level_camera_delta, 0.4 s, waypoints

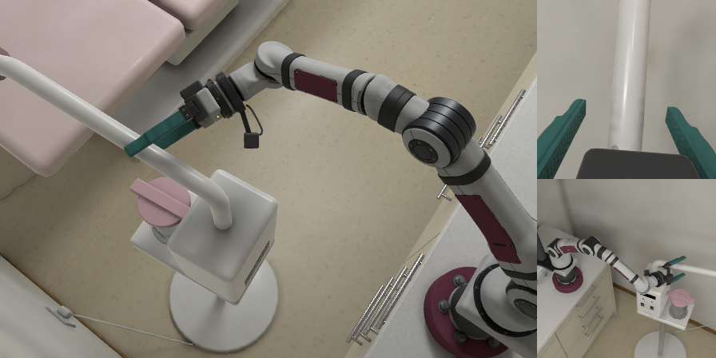R -182 694 335, -83 22 -51, 2 93 38, 80. Camera 1849, 2 92 38, 100 -2 0

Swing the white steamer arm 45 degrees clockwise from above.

R493502496500500500476
